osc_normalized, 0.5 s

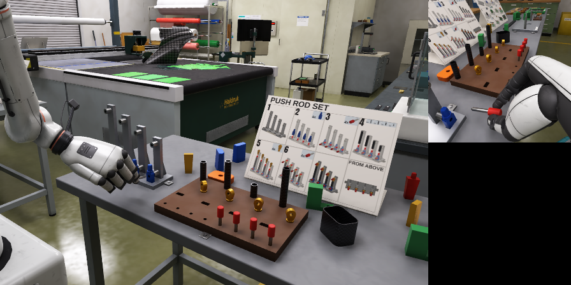R 521 113 53, 61 -2 -79, 8 -99 8, 3, tips 21 47 176, 23 78 178, 9 64 89, -15 61 80, -31 60 72. Base. Camera -53 -539 462, 79 51 -33, 55 -83 2

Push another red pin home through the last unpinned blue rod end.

[0.195, 0.171, -0.200, 0.109, -0.293, -0.093, 1.00, 0.000, 0.000, 0.000, 0.000, 0.000, 0.000, 0.000, 0.000, 0.000, 0.000, 0.000, 0.000, 0.000, 0.000, 0.000, 0.000, 0.000, 0.000]
